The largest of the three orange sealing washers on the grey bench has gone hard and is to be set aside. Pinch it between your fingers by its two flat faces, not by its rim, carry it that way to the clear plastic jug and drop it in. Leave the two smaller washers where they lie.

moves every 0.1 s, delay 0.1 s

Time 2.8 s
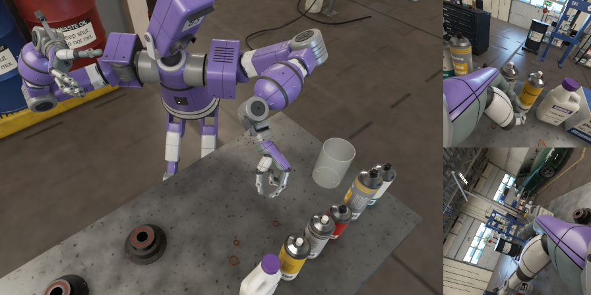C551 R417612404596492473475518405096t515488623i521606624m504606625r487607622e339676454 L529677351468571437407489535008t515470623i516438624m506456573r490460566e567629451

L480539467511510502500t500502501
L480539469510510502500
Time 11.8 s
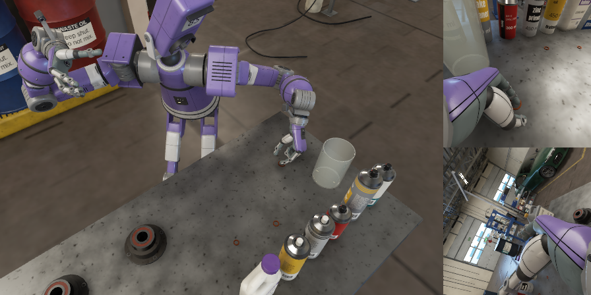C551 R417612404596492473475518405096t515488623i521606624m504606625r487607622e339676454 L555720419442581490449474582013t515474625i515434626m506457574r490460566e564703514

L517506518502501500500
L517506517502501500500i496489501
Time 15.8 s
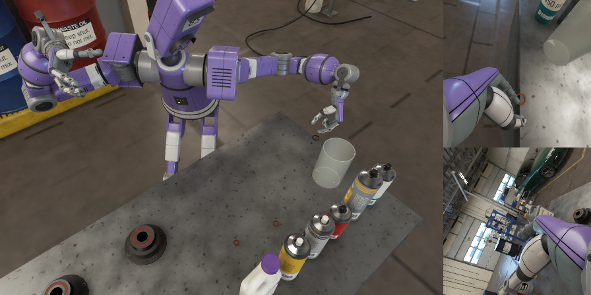C551 R417612404596492473475518405096t515488623i521606624m504606625r487607622e339676454 L594715453424562483439439551014t515473625i515433626m506457574r490460566e564690523

L505502502508485510500
L505503502507485510500
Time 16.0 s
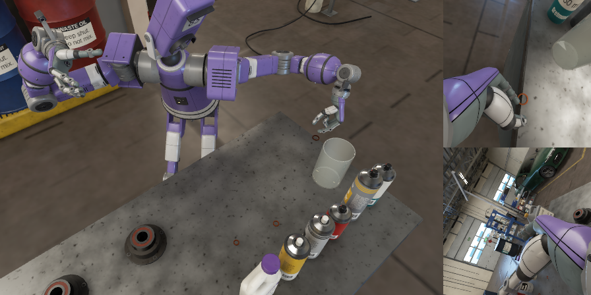C551 R417612404596492473475518405096t515488623i521606624m504606625r487607622e339676454 L595715453421558479439432541014t515473625i515433626m506457574r490460566e565688523

L505504502507486510500
L505505501508486510500
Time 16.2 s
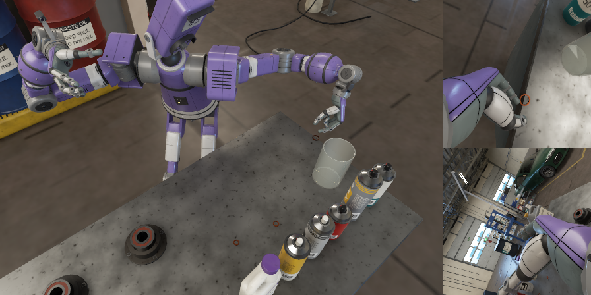C551 R417612404596492473475518405096t515488623i521606624m504606625r487607622e339676454 L596716453420553473441425530014t515473625i515433626m506457574r490460566e565687522

L504505501508486510500
L503506501507486510500
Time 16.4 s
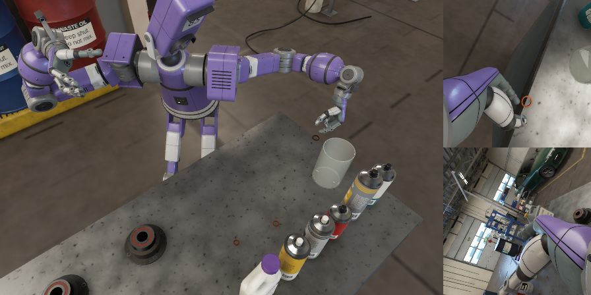C551 R417612404596492473475518405096t515488623i521606624m504606625r487607622e339676454 L597716453419549467444419519014t515473625i515433626m506457574r490460566e566686522

L503507501508486510500t500496500i500505500
L503507500508486511500t501495499i501506499
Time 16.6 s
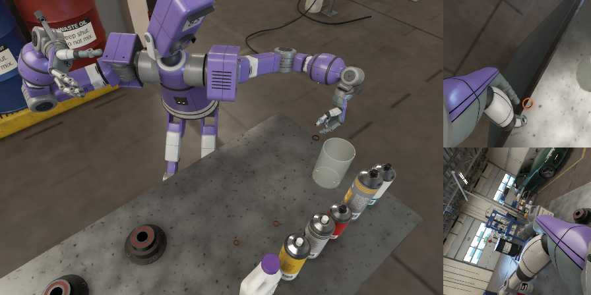C551 R417612404596492473475518405096t515488623i521606624m504606625r487607622e339676454 L598717453419544461449415509014t515473625i515433626m506457574r490460566e566685521

L502508499508486511500t502484496i503517495m500500498r500500498
L500509498508486510500t500498499i500504499m500499500r499500500
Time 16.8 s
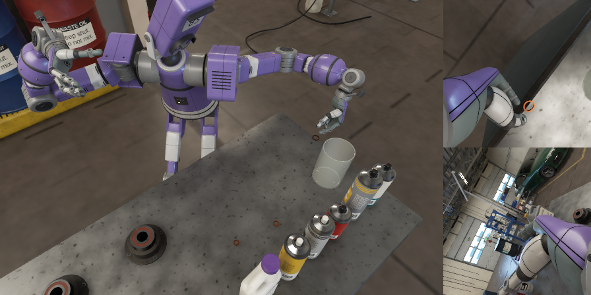C551 R417612404596492473475518405096t515488623i521606624m504606625r487607622e339676454 L599719453420540456455411499009t515471625i515436626m506457574r490460566e567685521

L500510499507486509500t500492497i501509497m500500498r500500498
L499510498506489508500t499506502i499493502m500500501r500500501
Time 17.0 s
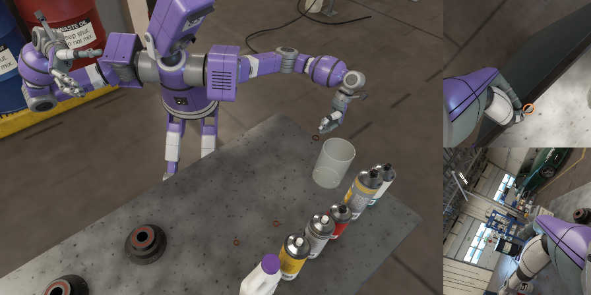C551 R417612404596492473475518405096t515488623i521606624m504606625r487607622e339676454 L599721452422537450463408489000t516463622i517445623m506456573r490460565e567685520

L498509498504492506500t500499500i500501500m500501500r501500500
L498506498503496503500t500506502i499492502m500500501r500500501
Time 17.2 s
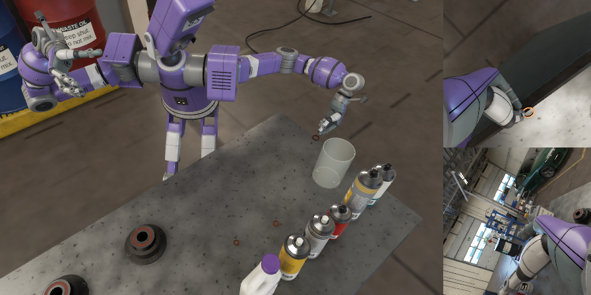C551 R417612404596492473475518405096t515488623i521606624m504606625r487607622e339676454 L599723452425535444470406482000t516463622i517445623m506456573r490460565e567685520

Lt500503501m500500501
L500500500500500500500i499495501
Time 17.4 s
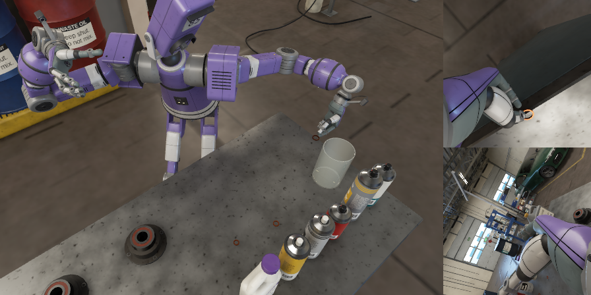C551 R417612404596492473475518405096t515488623i521606624m504606625r487607622e339676454 L598724451426534442473406479001t515465623i516443624m506457574r490460565e567685520

hold
hold
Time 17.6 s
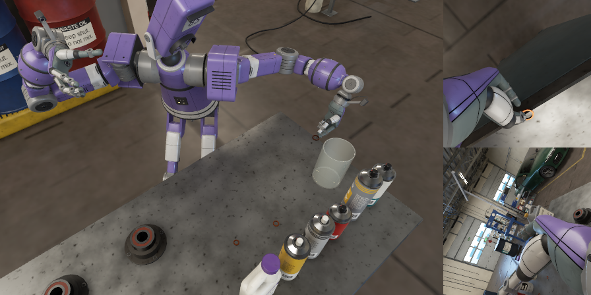C551 R417612404596492473475518405096t515488623i521606624m504606625r487607622e339676454 L598724451426534442473406479006t515468624i516438625m506456574r490460566e567685520

L498500497
L496500494
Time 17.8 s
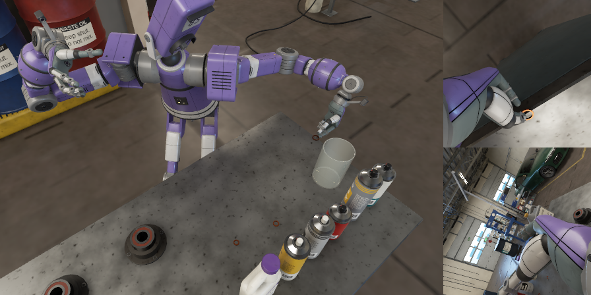C551 R417612404596492473475518405096t515488623i521606624m504606625r487607622e339676454 L598724451426534442474406479006t515468624i515438625m506456575r490460566e567685520

L496500493500500499500
L498500495
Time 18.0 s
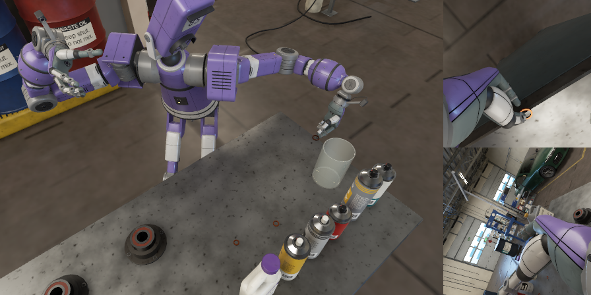C551 R417612404596492473475518405096t515488623i521606624m504606625r487607622e339676454 L598724450426534442473406479006t515468624i515438625m506456575r490460566e567686520

L499500498
hold
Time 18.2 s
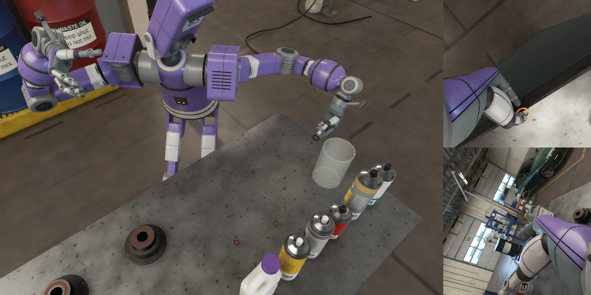C551 R417612404596492473475518405096t515488623i521606624m504606625r487607622e339676454 L597724449426535442473406479006t515468624i515438625m506456575r490460566e567686520

hold
Lt500497500i500501500
Lt500495500i501504500
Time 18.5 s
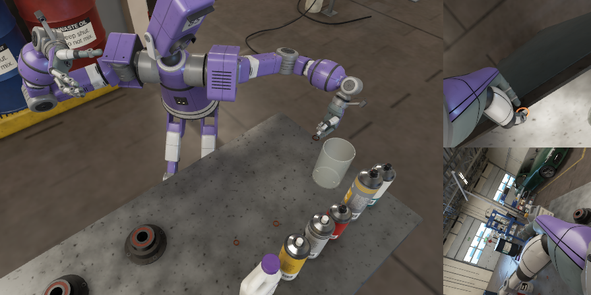C551 R417612404596492473475518405096t515488623i521606624m504606625r487607622e339676454 L597724449426535442473406479006t515468624i515438625m506456575r490460566e567686520

hold
Lt499496500i500504500
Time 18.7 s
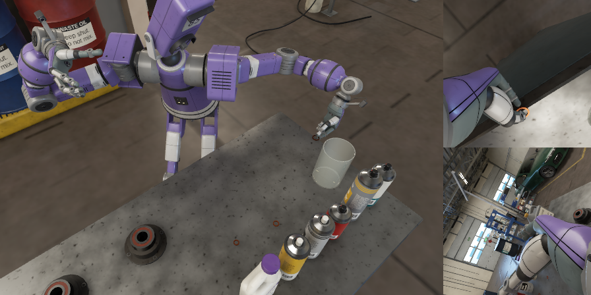C551 R417612404596492473475518405096t515488623i521606624m504606625r487607622e339676454 L597724449426534442473406479002t515465624i516440625m506456575r490460566e567686520

Lt500496500i500504500
Lt500496500i500504500
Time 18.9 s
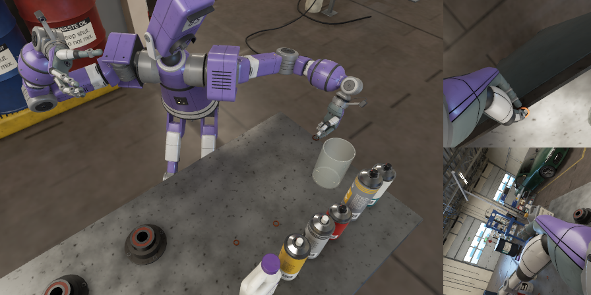C551 R417612404596492473475518405096t515488623i521606624m504606625r487607622e339676454 L597724449426534442473406479000t515463624i516442625m506456575r490460566e567686520

Lt500496500i500504500
Lt500499500
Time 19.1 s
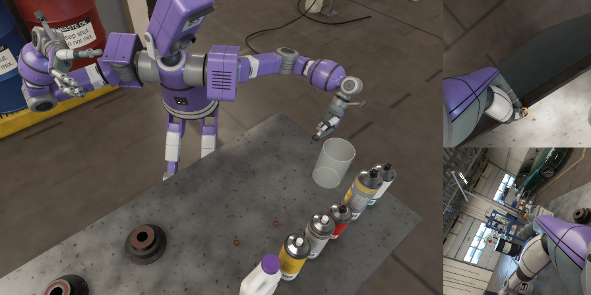C551 R417612404596492473475518405096t515488623i521606624m504606625r487607622e339676454 L597724449426534442473406479000t515461625i516444626m506456575r490460566e567686520

Lt501495498i501505498m500500499
Lt501490496i502509496m500500497r500500497
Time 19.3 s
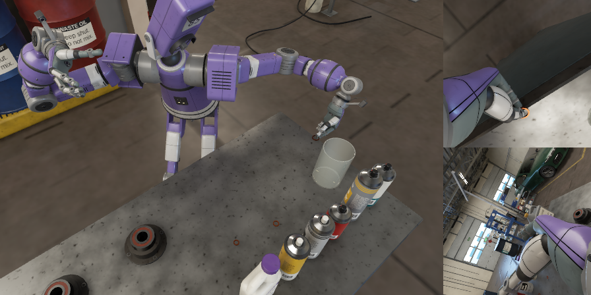C551 R417612404596492473475518405096t515488623i521606624m504606625r487607622e339676454 L597724449426534442473406479000t515461625i516445626m506456575r490460566e567686520

L500499500t501485494i502512494
L501493500i502512495m500500497r500500497
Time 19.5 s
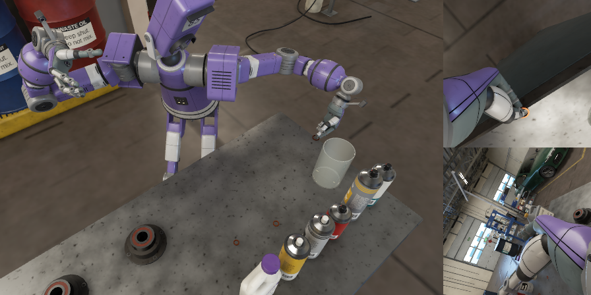C551 R417612404596492473475518405096t515488623i521606624m504606625r487607622e339676454 L597724449426534442473406479000t515460624i517446625m506456573r490460564e567686520

L501487500t501487495m500500497r500500497
L496479497m500500497
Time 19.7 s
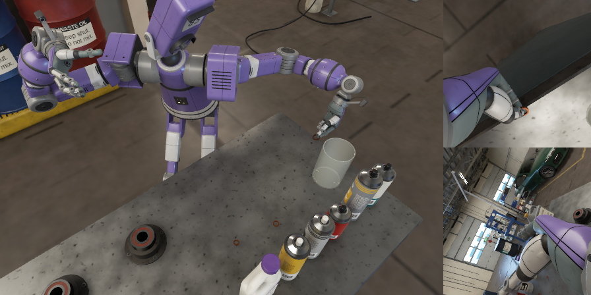C551 R417612404596492473475518405096t515488623i521606624m504606625r487607622e339676454 L597722449426535442473406479000t515459624i516446624m506456571r490460563e567685520

L492475494m500500497r500500497
L494483496m500500497r500499497
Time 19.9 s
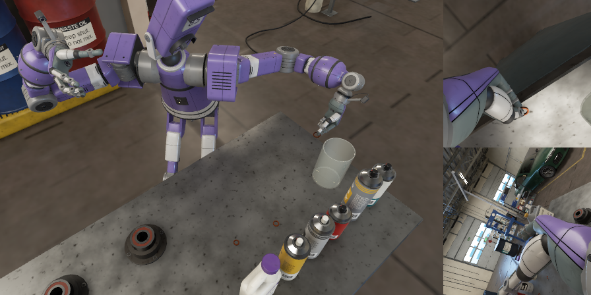C551 R417612404596492473475518405096t515488623i521606624m504606625r487607622e339676454 L596717448426535442473406479000t515459624i516446625m506456569r490460561e568684520

hold
Lm500500497r500499497
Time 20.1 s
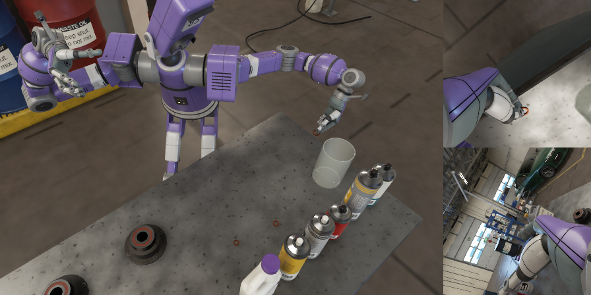C551 R417612404596492473475518405096t515488623i521606624m504606625r487607622e339676454 L595714447426535442472406479000t515459624i516446625m506456567r490459559e568683520

hold
L499498499499500500500m500500497r500499498
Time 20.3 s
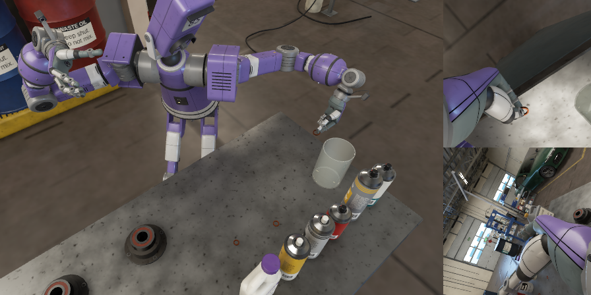C551 R417612404596492473475518405096t515488623i521606624m504606625r487607622e339676454 L595714447426535442473406479000t515459624i516446625m506456566r490458557e568683520

L498490496499500495500
L497482494499501490500
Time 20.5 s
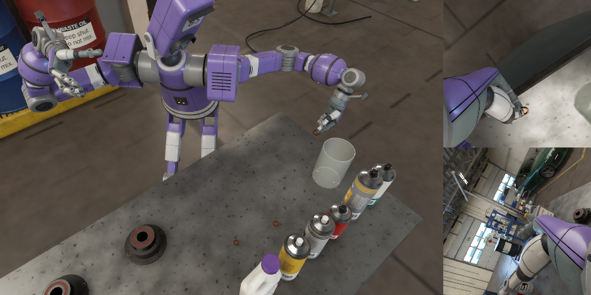C551 R417612404596492473475518405096t515488623i521606624m504606625r487607622e339676454 L595714447426535442472406479000t515459624i516446625m507456564r490458556e568683520

L496475491499502486500t502488496m500499499r500499500
L495471488499502484500
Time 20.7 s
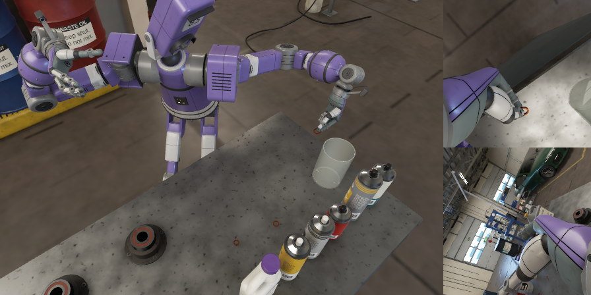C551 R417612404596492473475518405096t515488623i521606624m504606625r487607622e339676454 L594710446429541442464409480000t515459624i516446625m507456564r490458556e567682521

L496469486499502483500
L497470485499502483500
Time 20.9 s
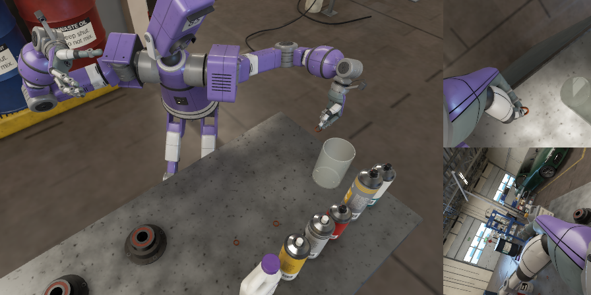C551 R417612404596492473475518405096t515488623i521606624m504606625r487607622e339676454 L593703443434549443452414481000t515459624i516447624m507455563r490457556e567679522

L497472483499502483500
L497474482499502483500e505496494
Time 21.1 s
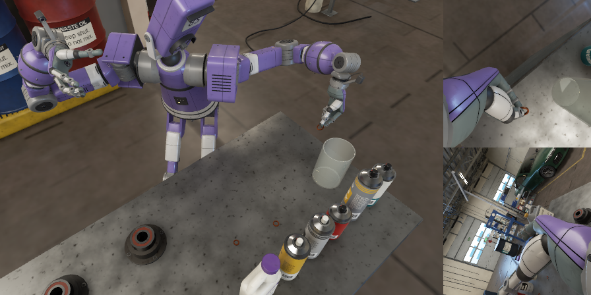C551 R417612404596492473475518405096t515488623i521606624m504606625r487607622e339676454 L593697440440557444441421483000t515459624i516447624m507455563r490457556e568677522

L498476481498502483500e507500490
L499477481498501483500e508500488
